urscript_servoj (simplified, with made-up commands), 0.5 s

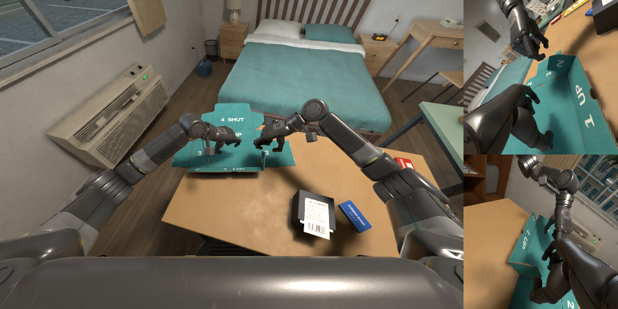R joints 49 41 -48 93 92 -75 -44, 445 -141 905, -10 8 -99, 15 99 7, 24, tips 16 19 107, 17 72 108, 6 45 69, -10 41 61, -22 41 54. L joints 45 25 -53 93 59 -61 -20, 484 14 864, 9 -6 -99, -39 92 -9, 41, tips 15 -7 120, 15 -83 117, 6 -44 75, -10 -40 66, -21 -39 60. Torso joints 329. Base. Head 0 54. Camera 74 0 1410, 57 0 -82, 0 -100 0
right: servoj([0.8468, 0.7230, -0.8457, 1.6160, 1.6128, -1.3040, -0.7730])
right: rq_move(192)
right: set_thumb([0.016, 0.019, 0.107])
right: set_index([0.017, 0.072, 0.108])
right: set_middle([0.006, 0.045, 0.069])
right: set_ring([-0.010, 0.041, 0.061])
right: set_little([-0.022, 0.041, 0.054])
left: servoj([0.7894, 0.4359, -0.9333, 1.6265, 1.0289, -1.0607, -0.3443])
left: rq_move(147)
left: set_thumb([0.015, -0.007, 0.120])
left: set_index([0.015, -0.083, 0.117])
left: set_middle([0.006, -0.044, 0.075])
left: set_ring([-0.010, -0.040, 0.066])
left: set_little([-0.021, -0.039, 0.060])
set_torso([0.329])
set_base([0.000, 0.000, 0.0000])
set_head([-0.0006, 0.9431])

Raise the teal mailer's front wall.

right: servoj([0.7031, 0.8625, -0.6963, 1.5995, 1.7435, -1.1874, -0.9356])
right: rq_move(181)
right: set_thumb([0.016, 0.017, 0.107])
right: set_index([0.016, 0.076, 0.108])
right: set_middle([0.006, 0.043, 0.074])
right: set_ring([-0.010, 0.041, 0.064])
right: set_little([-0.022, 0.040, 0.059])
left: servoj([0.5753, 0.4559, -0.8652, 2.0234, 0.4348, -1.1183, 0.2524])
left: rq_move(211)
left: set_thumb([0.017, -0.024, 0.106])
left: set_index([0.017, -0.068, 0.108])
left: set_ring([-0.010, -0.041, 0.066])
set_base([0.000, 0.000, -0.0005])
